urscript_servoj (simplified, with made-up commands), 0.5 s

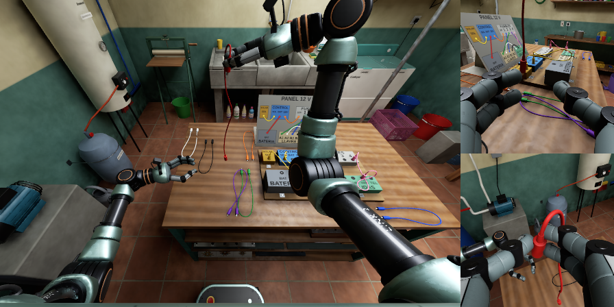R joints 61 -6 97 58 -106 71, 581 0 589, 28 87 -41, 94 -33 -6, 5, tips 0 -11 145, 12 10 146, -12 13 147. L joints 12 19 76 107 -76 -1, 551 158 200, 31 -95 -4, -95 -31 0, 32, tips 0 25 146, 12 -23 146, -12 -24 146. Torso joints 836. Base. Head 0 48. Camera 134 1 746, 67 0 -74, 0 -100 0
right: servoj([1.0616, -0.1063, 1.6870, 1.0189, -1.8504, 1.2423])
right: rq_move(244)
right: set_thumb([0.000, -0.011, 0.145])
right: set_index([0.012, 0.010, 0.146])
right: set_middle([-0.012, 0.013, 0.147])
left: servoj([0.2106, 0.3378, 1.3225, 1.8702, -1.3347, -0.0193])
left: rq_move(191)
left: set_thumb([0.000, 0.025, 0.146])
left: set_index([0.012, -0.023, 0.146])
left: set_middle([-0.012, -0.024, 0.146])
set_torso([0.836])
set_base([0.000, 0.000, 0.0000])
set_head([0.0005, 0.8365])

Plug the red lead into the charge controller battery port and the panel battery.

right: rq_move(255)
right: set_thumb([0.000, 0.000, 0.141])
right: set_index([0.012, 0.002, 0.143])
right: set_middle([-0.012, 0.003, 0.143])
left: servoj([0.3603, 0.1407, 1.2650, 1.4643, -1.3102, 0.0568])
left: set_thumb([0.000, 0.025, 0.145])
left: set_index([0.012, -0.024, 0.147])
